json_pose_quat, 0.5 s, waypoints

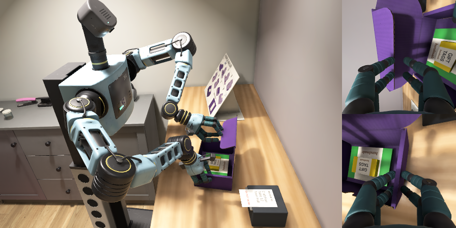R 450 -113 910, 36 26 -90, 10 -97 -24, 8, tips 19 -12 131, 19 12 131, -19 11 131, -19 -13 132. L 495 10 1035, 88 -3 -47, -47 0 -88, 17, tips 18 17 131, 19 -16 131, -19 -17 131, -19 16 131. Base. Camera 526 -848 1643, -21 84 -51, 98 19 -9
{"right": {"position": [0.450, -0.113, 0.910], "rotation": [0.128, -0.973, -0.026, -0.188], "gripper": 0.008, "thumb": [0.019, -0.012, 0.131], "index": [0.019, 0.012, 0.131], "middle": [-0.019, 0.011, 0.131], "ring": [-0.019, -0.013, 0.132]}, "left": {"position": [0.495, 0.010, 1.035], "rotation": [0.358, -0.600, 0.611, -0.373], "gripper": 0.017, "thumb": [0.018, 0.017, 0.131], "index": [0.019, -0.016, 0.131], "middle": [-0.019, -0.017, 0.131], "ring": [-0.019, 0.016, 0.131]}, "base": [0.000, 0.000, 0.000]}

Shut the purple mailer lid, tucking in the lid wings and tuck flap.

{"right": {"position": [0.445, -0.116, 1.016], "rotation": [0.148, -0.976, -0.080, -0.138], "gripper": 0.032, "thumb": [0.019, -0.025, 0.131], "index": [0.019, 0.024, 0.131], "middle": [-0.019, 0.024, 0.130], "ring": [-0.019, -0.025, 0.131]}, "left": {"position": [0.489, 0.043, 1.105], "rotation": [0.255, -0.721, 0.562, -0.314], "gripper": 0.047, "thumb": [0.018, 0.031, 0.131], "index": [0.019, -0.032, 0.131], "middle": [-0.019, -0.032, 0.131], "ring": [-0.019, 0.031, 0.131]}}
